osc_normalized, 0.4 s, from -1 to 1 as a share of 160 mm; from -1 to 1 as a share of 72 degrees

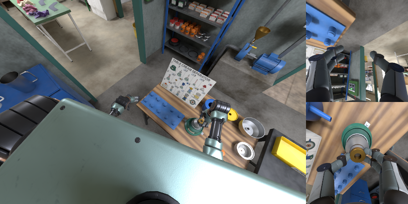R 443 -228 171, -2 0 -100, -96 -29 2, 29, tips 0 -23 145, 12 23 147, -12 22 146. L 448 346 136, 58 15 -80, -26 97 0, 63, tips 0 41 146, 12 -39 147, -12 -39 147. Base. Camera 111 24 904, 42 17 -89, 37 -93 0

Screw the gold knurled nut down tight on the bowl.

[-0.002, 0.001, 0.000, 0.000, 0.002, -0.028, 0.78, 0.000, -0.062, 0.024, 0.000, 0.054, 0.014, 0.000, 0.048, 0.013, 0.000, 0.000, 0.000, 0.000, 0.000, 0.000, 0.00, 0.000, 0.000, 0.000, 0.000, 0.000, 0.000, 0.000, 0.000, 0.000, 0.000, 0.000, 0.000]
